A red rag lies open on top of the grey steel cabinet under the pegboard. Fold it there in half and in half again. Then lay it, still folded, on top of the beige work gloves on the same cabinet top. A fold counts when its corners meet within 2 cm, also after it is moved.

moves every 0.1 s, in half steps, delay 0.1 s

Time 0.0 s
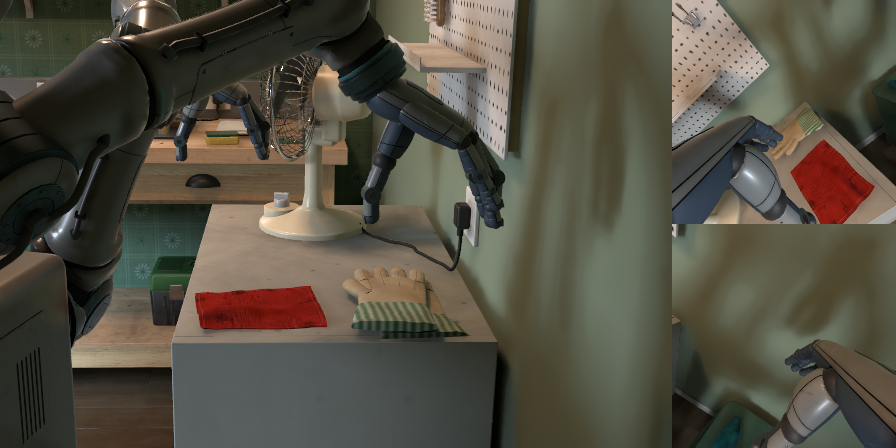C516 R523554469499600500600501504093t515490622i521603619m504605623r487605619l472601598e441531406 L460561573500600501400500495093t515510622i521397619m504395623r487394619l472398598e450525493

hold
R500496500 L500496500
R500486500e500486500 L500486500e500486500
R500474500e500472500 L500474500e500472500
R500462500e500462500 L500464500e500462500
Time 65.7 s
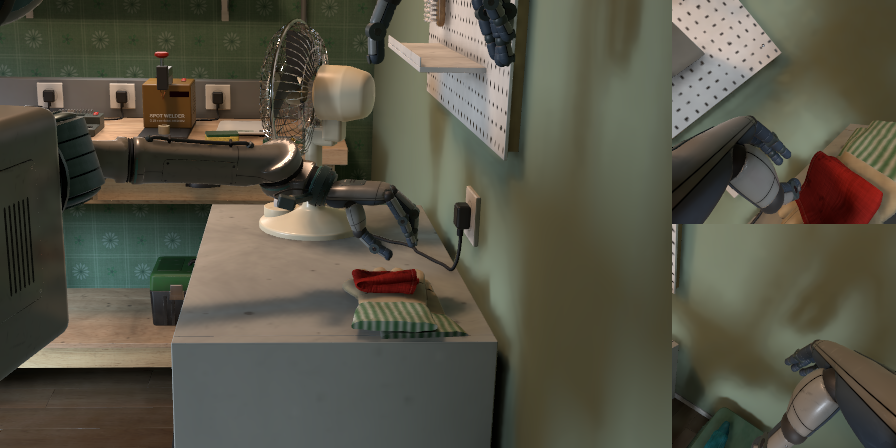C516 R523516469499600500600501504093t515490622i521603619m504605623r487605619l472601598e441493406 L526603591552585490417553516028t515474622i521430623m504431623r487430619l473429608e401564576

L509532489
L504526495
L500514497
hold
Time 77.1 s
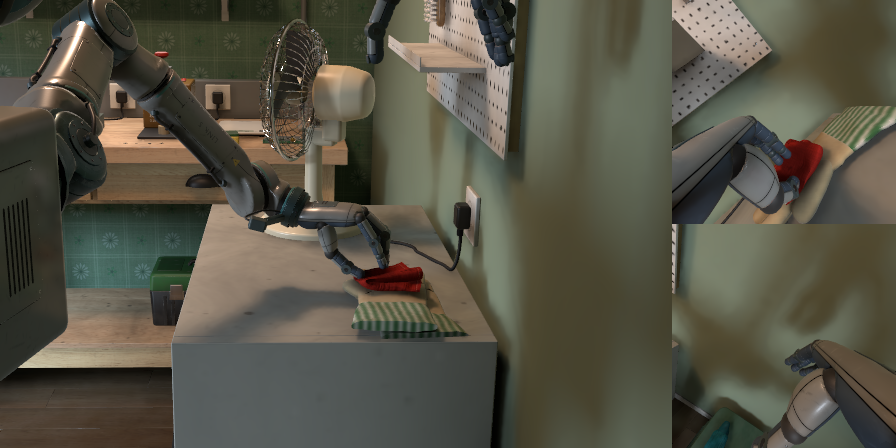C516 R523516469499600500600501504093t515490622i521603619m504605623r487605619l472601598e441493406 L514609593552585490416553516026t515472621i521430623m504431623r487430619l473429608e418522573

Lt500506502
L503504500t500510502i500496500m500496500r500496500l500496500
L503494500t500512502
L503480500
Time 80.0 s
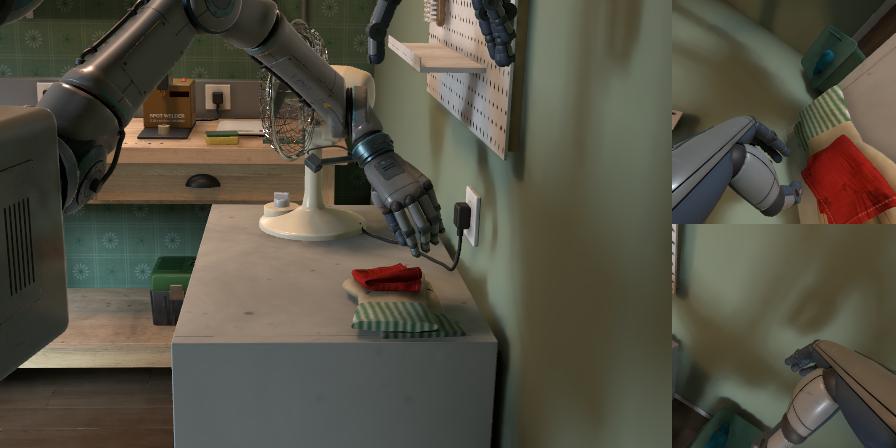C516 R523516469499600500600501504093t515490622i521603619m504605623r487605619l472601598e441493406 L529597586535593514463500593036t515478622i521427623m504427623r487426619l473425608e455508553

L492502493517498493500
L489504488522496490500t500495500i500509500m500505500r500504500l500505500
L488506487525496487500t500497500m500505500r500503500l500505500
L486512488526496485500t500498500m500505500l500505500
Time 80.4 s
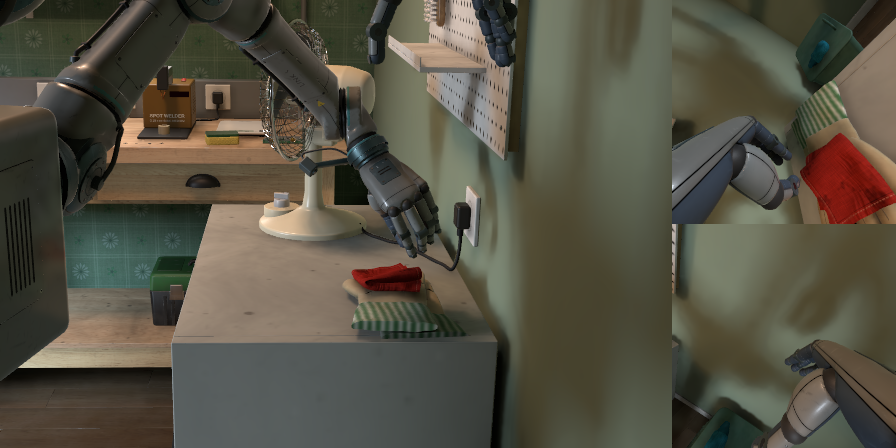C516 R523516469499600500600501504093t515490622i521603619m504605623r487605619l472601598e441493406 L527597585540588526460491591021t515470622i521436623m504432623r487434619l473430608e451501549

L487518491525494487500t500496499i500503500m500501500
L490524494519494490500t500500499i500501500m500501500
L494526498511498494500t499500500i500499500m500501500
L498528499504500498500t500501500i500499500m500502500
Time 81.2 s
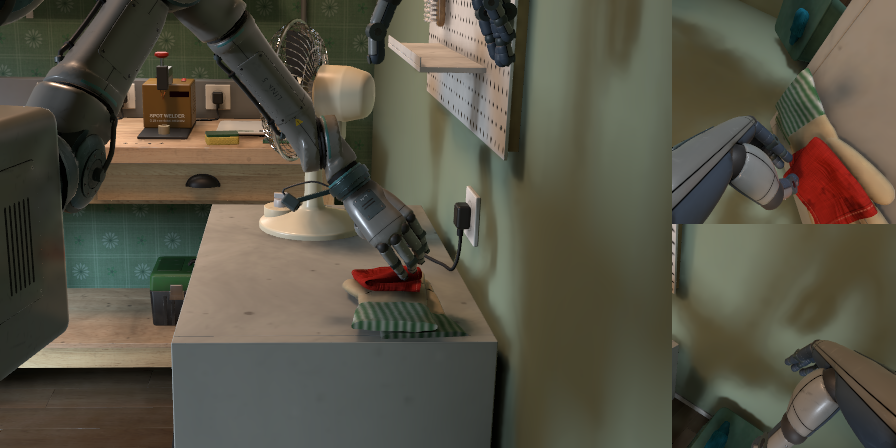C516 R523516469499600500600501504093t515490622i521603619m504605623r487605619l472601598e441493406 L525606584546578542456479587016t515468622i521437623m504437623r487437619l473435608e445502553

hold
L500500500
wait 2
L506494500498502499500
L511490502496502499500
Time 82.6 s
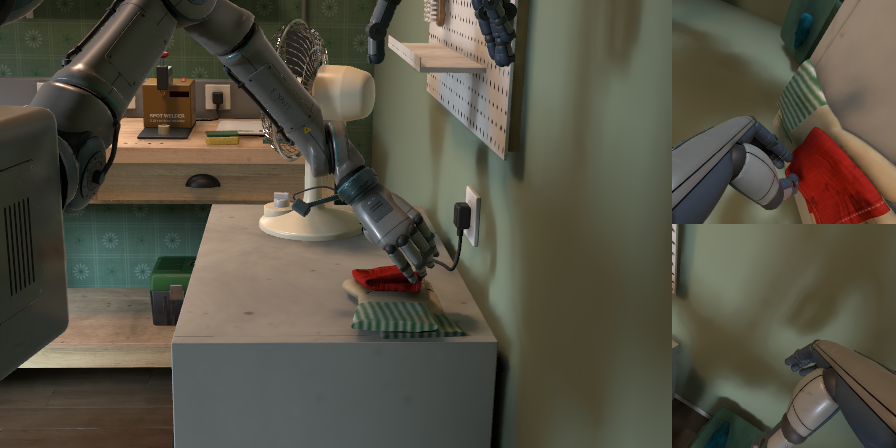C516 R523516469499600500600501504093t515490622i521603619m504605623r487605619l472601598e441493406 L529607585550579534460486591016t515468622i521437623m504437623r487437619l473435608e447506556

L500502503t500496501i500503500m500505500r500504500l500504500
L500506503
Lt500495500m500505500r500505500l500504500
Lt500495500i500503500m500505500r500505500l500504500
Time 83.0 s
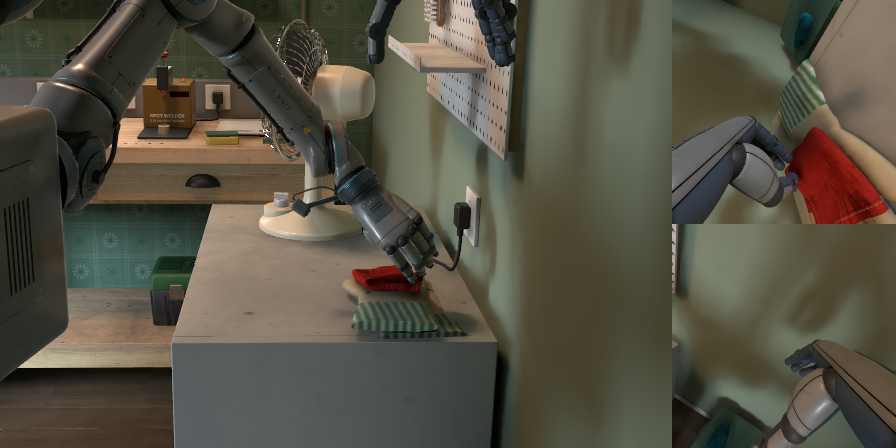C516 R523516469499600500600501504093t515490622i521603619m504605623r487605619l472601598e441493406 L529608585550579534460486591010t515465622i521440622m504441623r487440619l473438608e447506557

L500498503t500495500i500504499m500505500r500505500l500504500
Lt500495500i500504499m500505500r500505500l500505500
Lt500495500i500504499m500505500r500505500l500505499
Lt500495500i500501500m500505500r500505500l500505499
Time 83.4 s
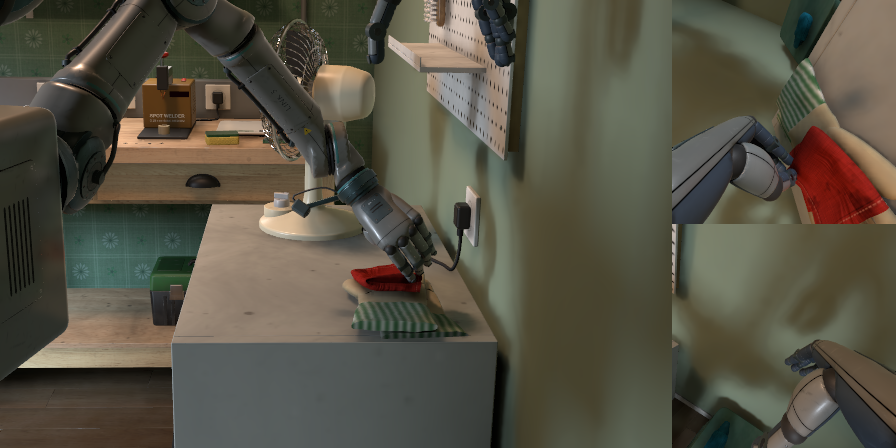C516 R523516469499600500600501504093t515490622i521603619m504605623r487605619l472601598e441493406 L529608586550579535460486591000t515460622i521443621m504447623r487446619l473443607e447506557

Lt500495500i500501500m500505500r500505500l500504499
L498498499t500494499i500503499l499500500
L497490497504498495500i500504499l500503499
L495482496508494491500
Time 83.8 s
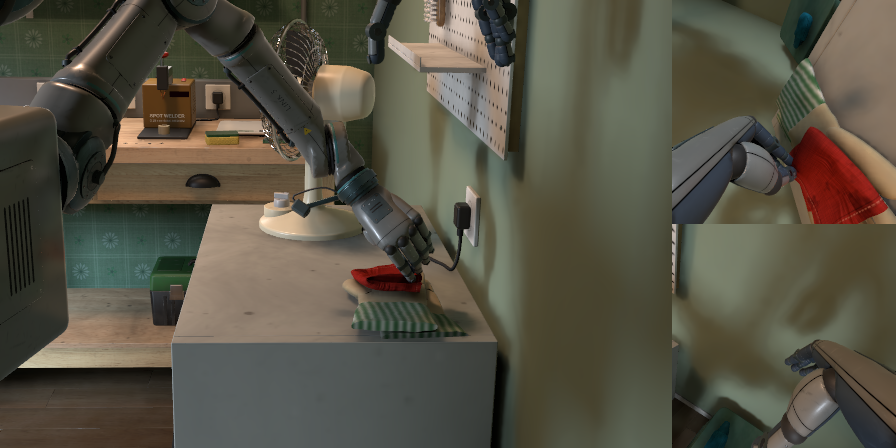C516 R523516469499600500600501504093t515490622i521603619m504605623r487605619l472601598e441493406 L529607586550579535460486590000t515457623i521444621m504451624r487452619l472447607e446506557

L491476495510494488500i500503500
L487472494510494488500i500504499l500501500
L482474493510494488500i500504499
L481476491510494488500i500505499
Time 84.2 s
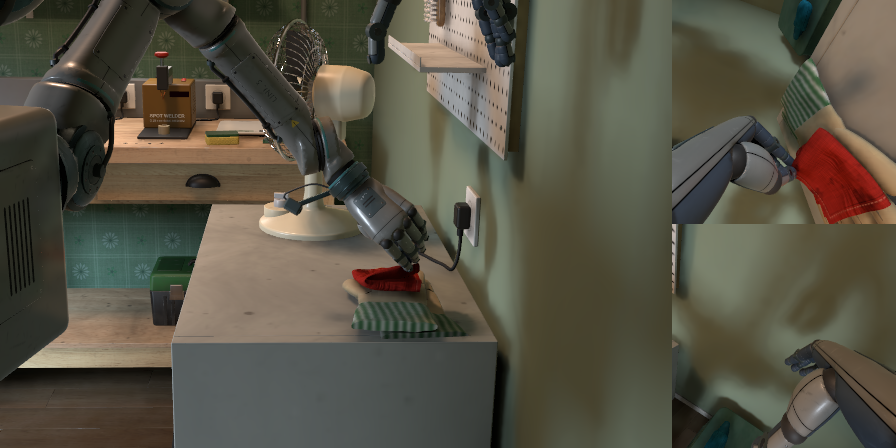C516 R523516469499600500600501504093t515490622i521603619m504605623r487605619l472601598e441493406 L527602585555572543454483587000t515458623i521444621m504451624r487452619l472450606e436502557

L481478491509496489500t500497499
L482480493508496491500
L488488495t500493497i499502499m500503498
L497496497501500498500t501487495i499505499m500504498
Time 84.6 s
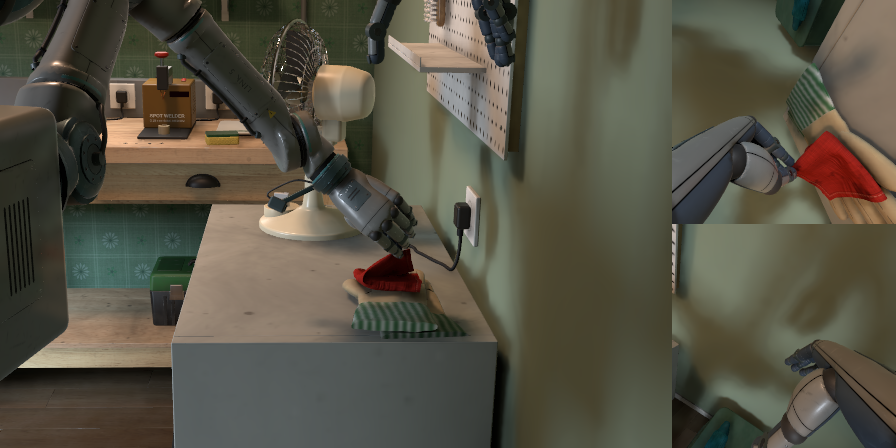C516 R523516469499600500600501504093t515490622i521603619m504605623r487605619l472601598e441493406 L523597583559564549450481584000t515458624i521446621m504451624r487452619l472450606e426501559

Lt502481491i499508497m501505497
L502502501
hold
Lm500505498
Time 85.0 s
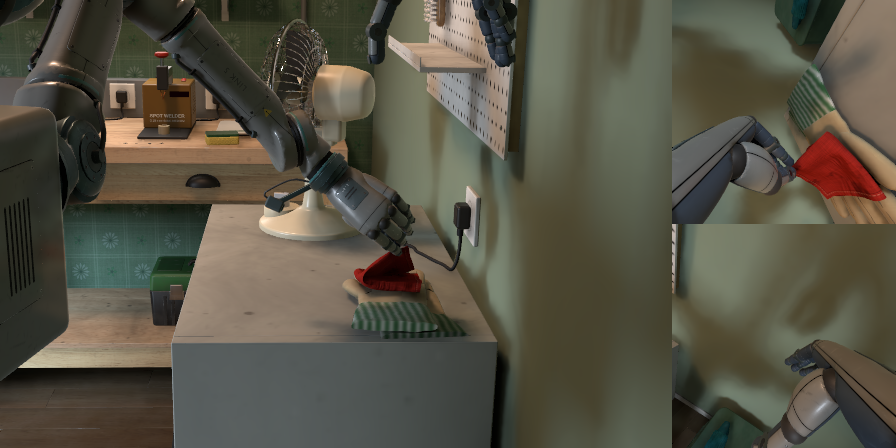C516 R523516469499600500600501504093t515490622i521603619m504605623r487605619l472601598e441493406 L523597583559564549450481584000t515457623i521445621m505453623r487452619l472450606e426501559

hold
L494494500498502499500
L484486500495506493500
L477480502495508490500
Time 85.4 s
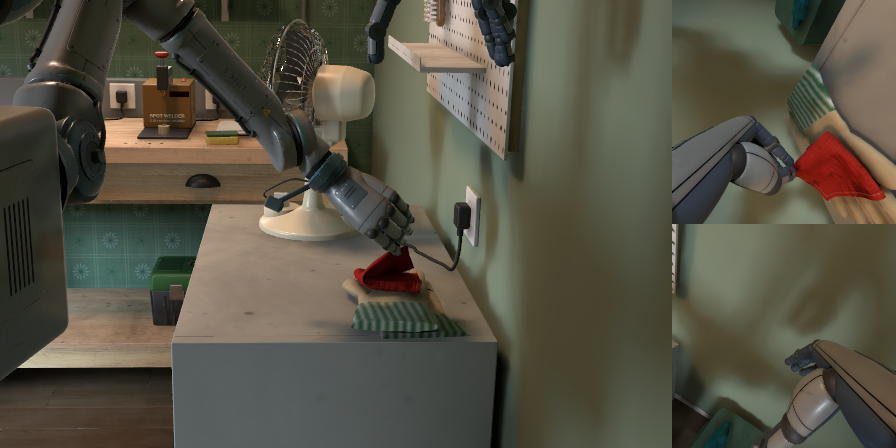C516 R523516469499600500600501504093t515490622i521603619m504605623r487605619l472601598e441493406 L522596583560564548451482585000t515457623i521445621m504453623r487452619l472450606e424501559

L475480502495510490500
L475480502495510490500
L476482503496510489500
L478484504496510489500
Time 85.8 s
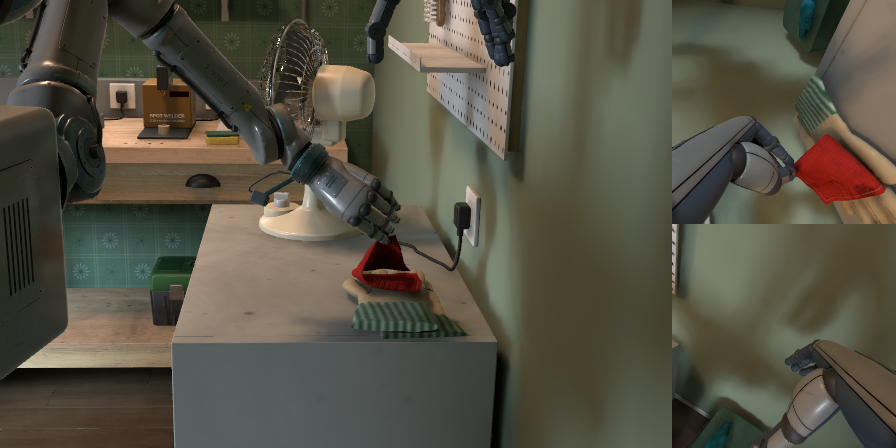C516 R523516469499600500600501504093t515490622i521603619m504605623r487605619l472601598e441493406 L516591583568560541456489589000t515457623i521445621m504453623r487452619l472450606e418500558

L478486504497508492500
L483492504498504493500
L492496501498502496500
L498500499
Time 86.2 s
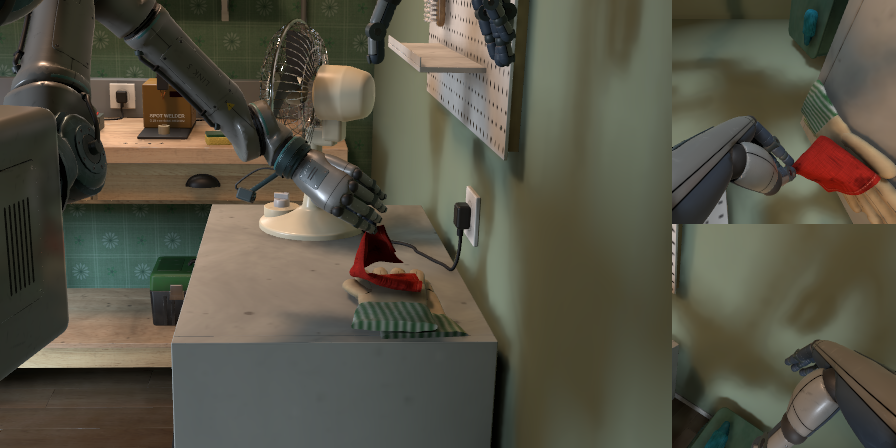C516 R523516469499600500600501504093t515490622i521603619m504605623r487605619l472601598e441493406 L512589584574557537460493591000t515457623i521445621m504453623r487452619l472450606e414501559

hold
hold
hold
hold
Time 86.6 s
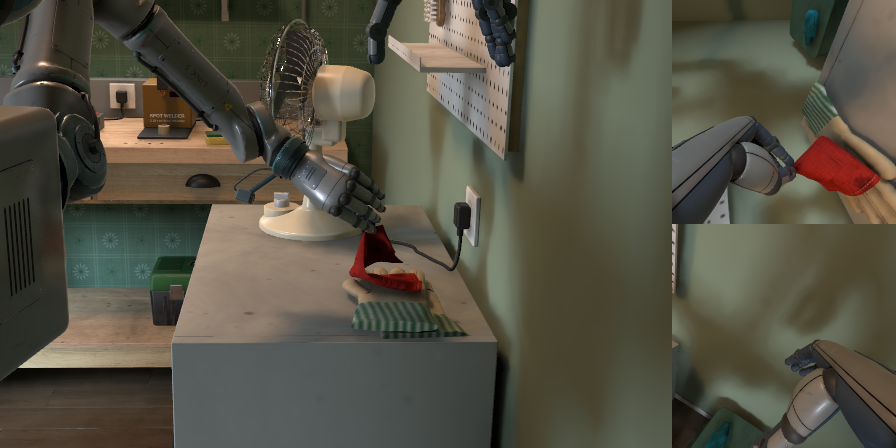C516 R523516469499600500600501504093t515490622i521603619m504605623r487605619l472601598e441493406 L513589584574557536460494591000t515457623i521445621m504453623r487452619l472450606e414501559

hold
hold
hold
hold
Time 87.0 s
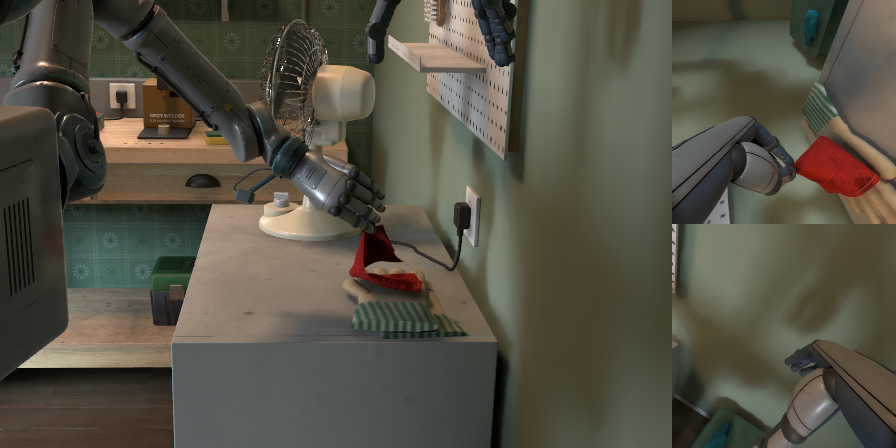C516 R523516469499600500600501504093t515490622i521603619m504605623r487605619l472601598e441493406 L512589584574557536460494591000t515457623i521445621m504453623r487452619l472450606e414501559

hold
hold
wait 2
L503500500
L511506494502502504500
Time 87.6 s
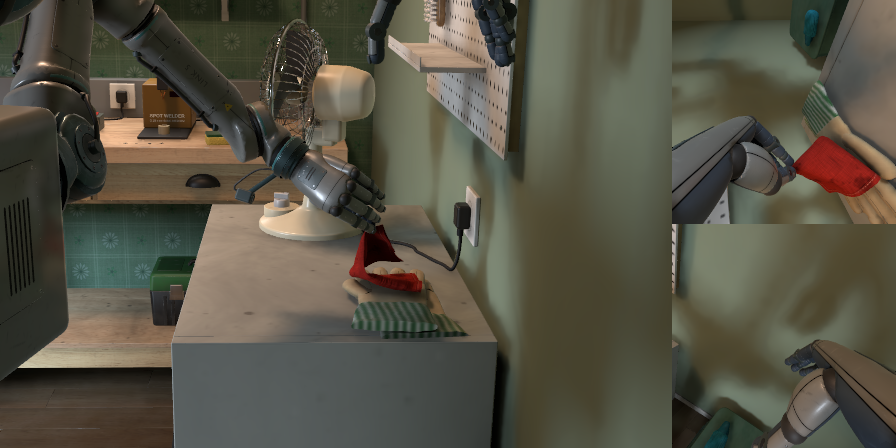C516 R523516469499600500600501504093t515490622i521603619m504605623r487605619l472601598e441493406 L513589584574557536460494591000t515457623i521445621m504453623r487452619l472450606e414501559

L519512487503502508500
L523516486505502510500
L526516485505502510500
L526518491504502511500
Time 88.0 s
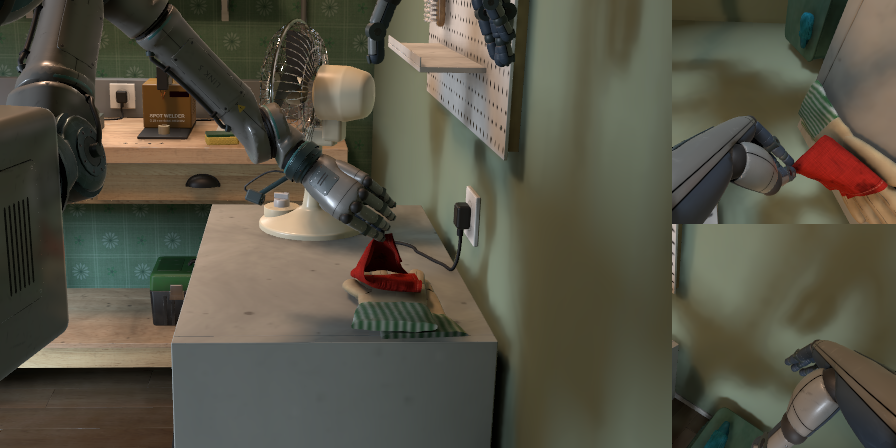C516 R523516469499600500600501504093t515490622i521603619m504605623r487605619l472601598e441493406 L517592581571561537462488592000t515457623i521445621m504453623r487452619l472450606e420501559

L524518494502502513500
L524520497504502514500
L523520498504502514500
L520520499504502514500
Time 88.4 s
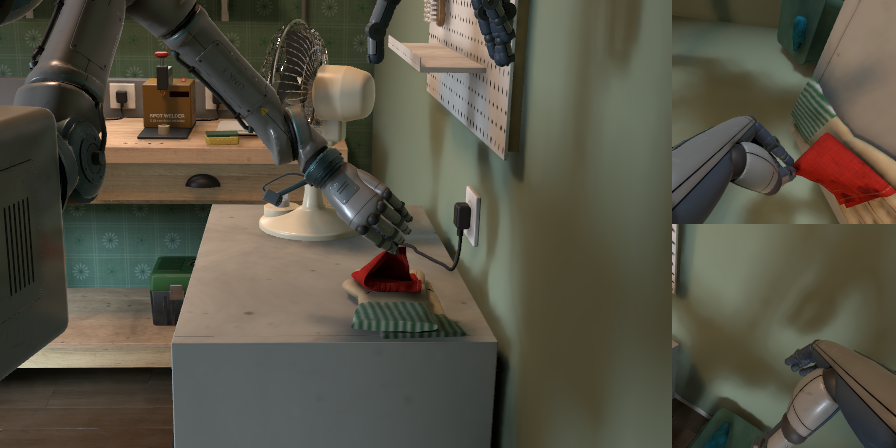C516 R523516469499600500600501504093t515490622i521603619m504605623r487605619l472601598e441493406 L523596580565566538465482592000t515457623i521445621m504454623r487452619l472450606e430500557

L517520499504502511500
L516520500505502510500
L513522500503502508500
L510520501503502508500
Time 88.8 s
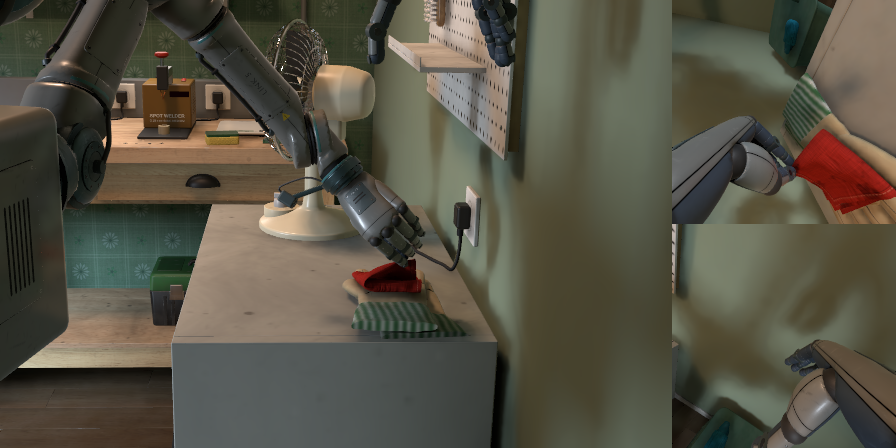C516 R523516469499600500600501504093t515490622i521603619m504605623r487605619l472601598e441493406 L526601580560570538468477592000t515457623i521445621m504454623r487452619l472450606e438501556

L507516501503502508500
L503510500
hold
hold
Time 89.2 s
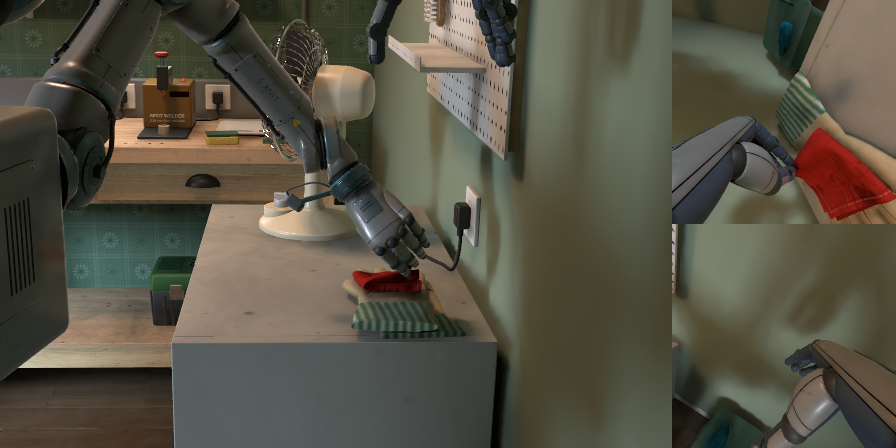C516 R523516469499600500600501504093t515490622i521603619m504605623r487605619l472601598e441493406 L527604580557572539470474592000t515457623i521445621m504454623r487452619l472450606e442502555

hold
L501504498502500501500
L503510497503500503500
L503514497503500503500
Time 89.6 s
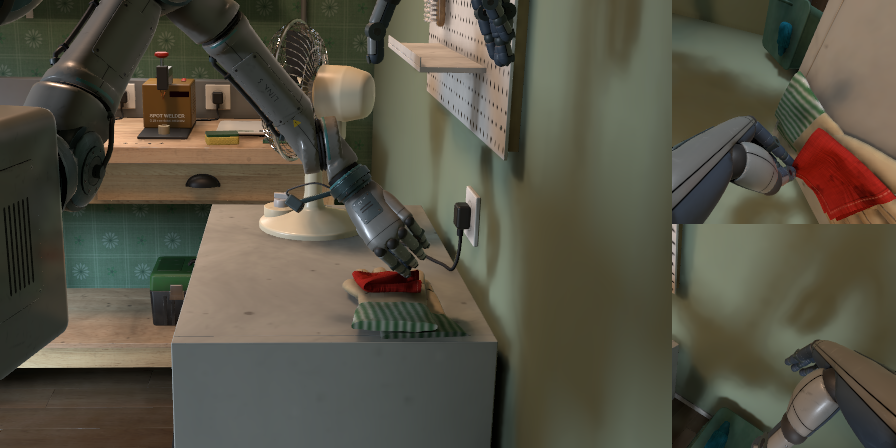C516 R523516469499600500600501504093t515490622i521603619m504605623r487605619l472601598e441493406 L527605580557572540470473592000t515457623i521445621m504454623r487452619l472450606e442502555

L501512496503498503500
L500508497
hold
hold
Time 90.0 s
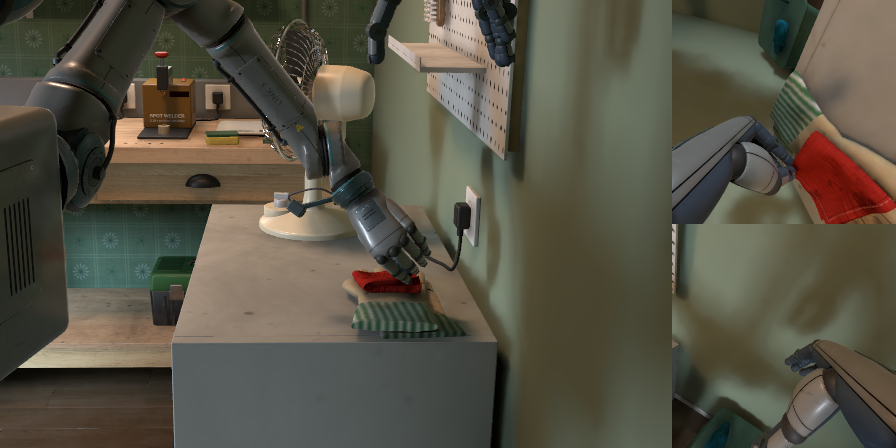C516 R523516469499600500600501504093t515490622i521603619m504605623r487605619l472601598e441493406 L527606579555572541470471591000t515457623i521445621m504454623r487452619l472450606e443502555

hold
Lt502485493i500507498m500501499r500498501l499498501
Lt501499497i500497500m500492500r500493501l497490502
Lt500514499i500490502m500481501r499480501l499482502
L501498498t500520500i500484502m500476501r500480500l500481501
Lt499520500i500486501m501485500r501486499l503490500
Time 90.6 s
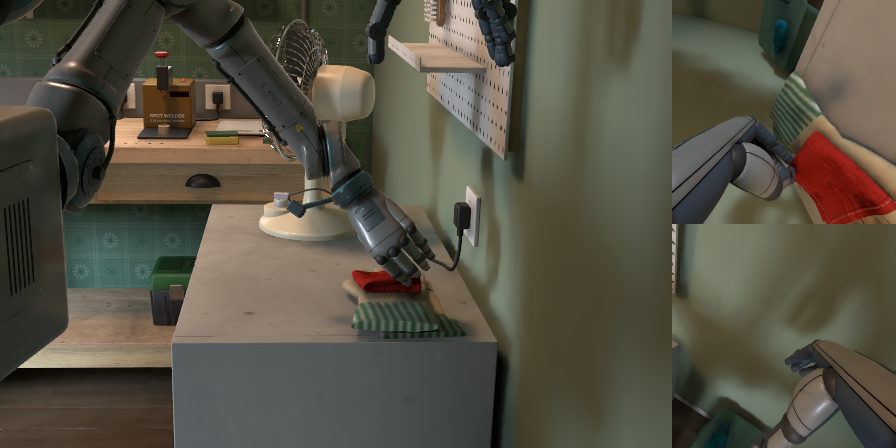C516 R523516469499600500600501504093t515490622i521603619m504605623r487605619l472601598e441493406 L527606579555572541470471591016t515467622i521436623m504437624r486435621l471434608e443502555

L500500500t500510500i500492500m500491499r501493499l502492499
Lt500503500m500497499r501496499
hold
Lr500499500l500499500
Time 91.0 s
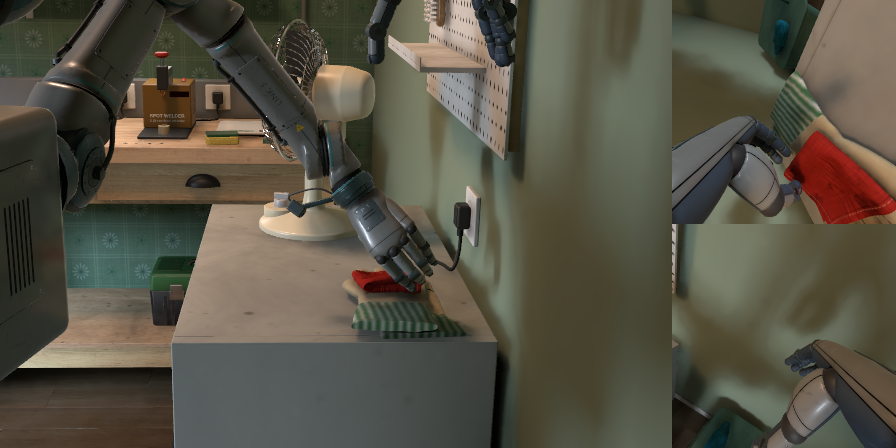C516 R523516469499600500600501504093t515490622i521603619m504605623r487605619l472601598e441493406 L527606579555572541470471591034t515477622i521428623m504428623r488427619l473426607e443502555

Ll500501500
hold
L500498497l500500501
Ll500499500
L500496497
L500496497
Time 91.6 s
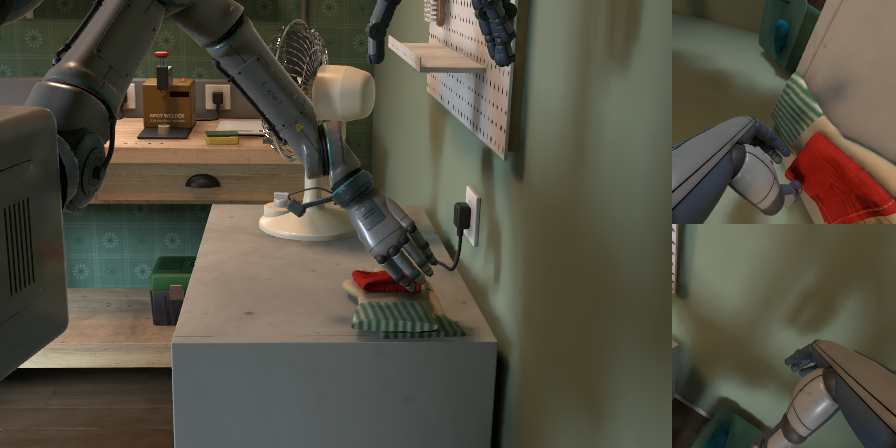C516 R523516469499600500600501504093t515490622i521603619m504605623r487605619l472601598e441493406 L527606579555572541470471591034t515477622i521428623m504428623r488428620l473426608e443502554

L501494498
L500484500
L500470500496500502500
L498458506489500504500
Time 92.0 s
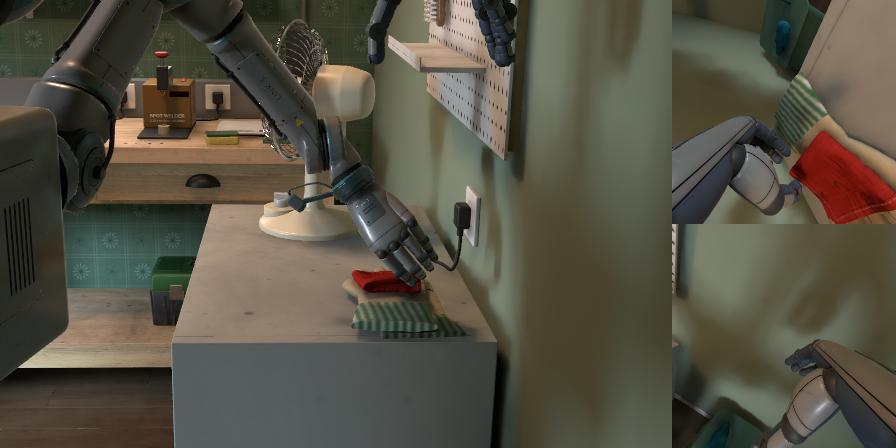C516 R523516469499600500600501504093t515490622i521603619m504605623r487605619l472601598e441493406 L527602579555573540470472591034t515477622i521428623m504428623r488428620l473426608e443500552

L494452513482498508500
L485456527478496513500
L478462541474494515500
L473468553474492515500
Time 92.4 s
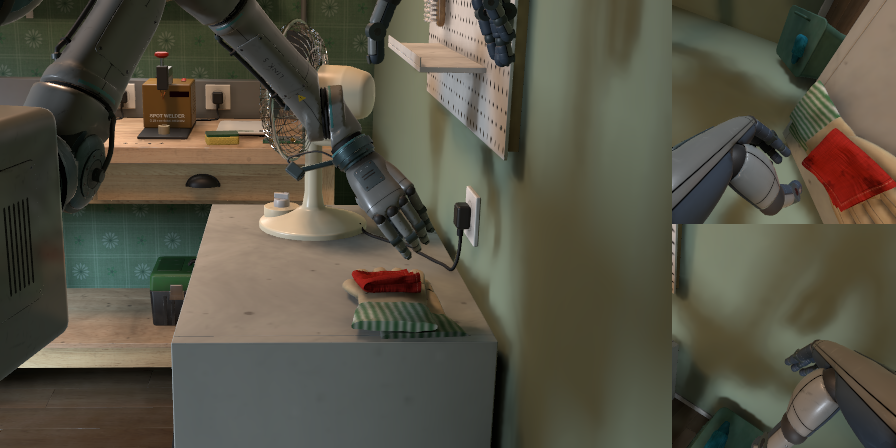C516 R523516469499600500600501504093t515490622i521603619m504605623r487605619l472601598e441493406 L524593583548583530469484594034t515477622i521428623m504428623r488428620l473426608e446498548

L467472559473490513500
L471476555475490510500
L475484547479492509500
L483490532486494507500
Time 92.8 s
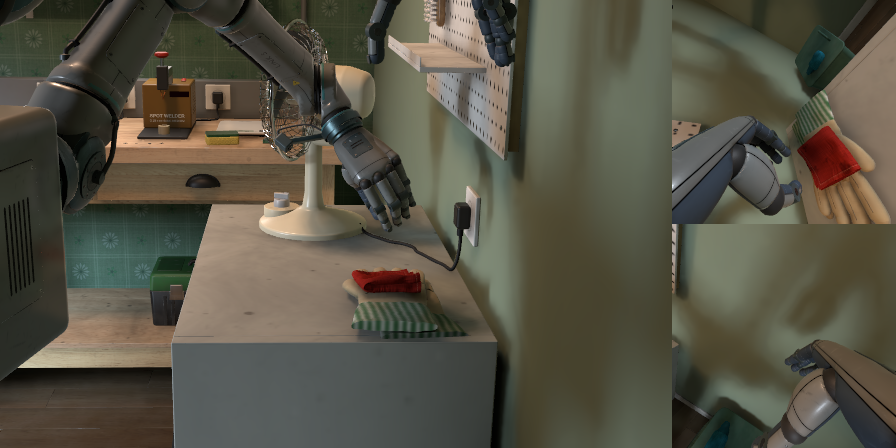C516 R523516469499600500600501504093t515490622i521603619m504605623r487605619l472601598e441493406 L517588595539591516464499593034t515477622i521428623m504428623r488428620l473426608e447503553

L493498515
hold
hold
hold
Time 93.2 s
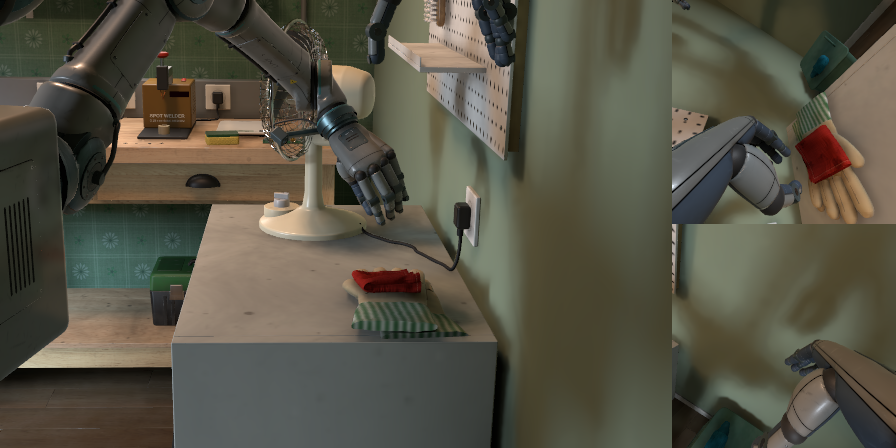C516 R523516469499600500600501504093t515490622i521603619m504605623r487605619l472601598e441493406 L516587597538591515462500593034t515477622i521428623m504428623r488428620l473426608e447504554

hold
hold
hold
hold
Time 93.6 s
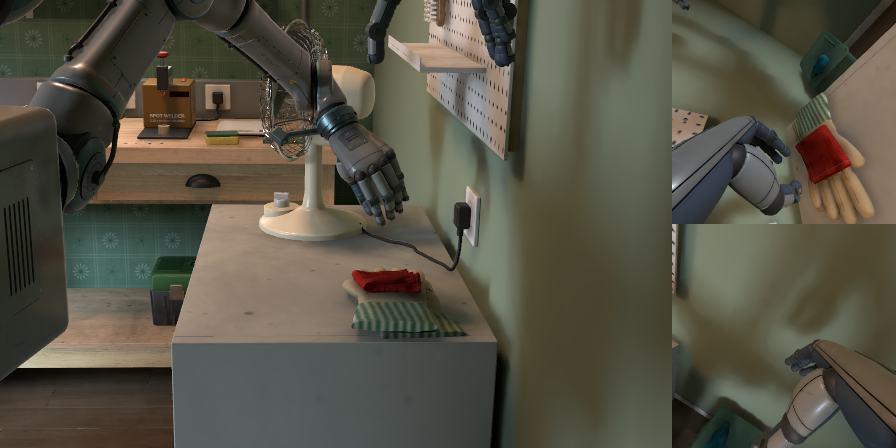C516 R523516469499600500600501504093t515490622i521603619m504605623r487605619l472601598e441493406 L516588597538591515462500593034t515477622i521428623m504428623r488428620l473426608e447504554

hold
hold
hold
hold
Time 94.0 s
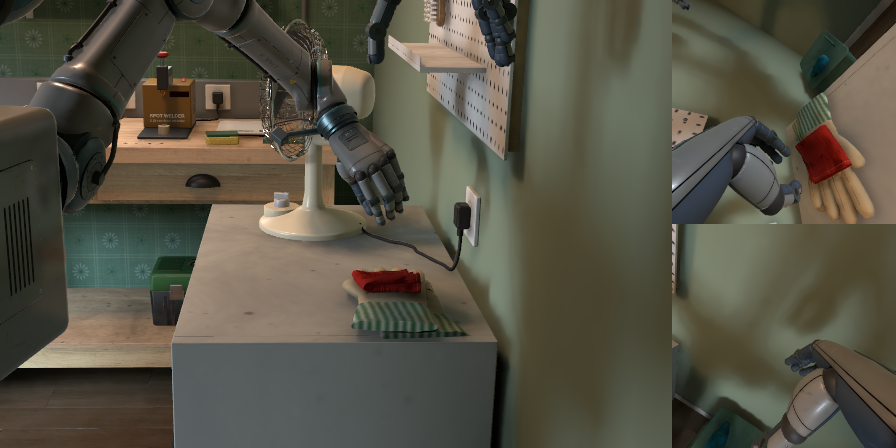C516 R523516469499600500600501504093t515490622i521603619m504605623r487605619l472601598e441493406 L516587597538591515462500593034t515477622i521428623m504428623r488428620l473426608e447504554

done
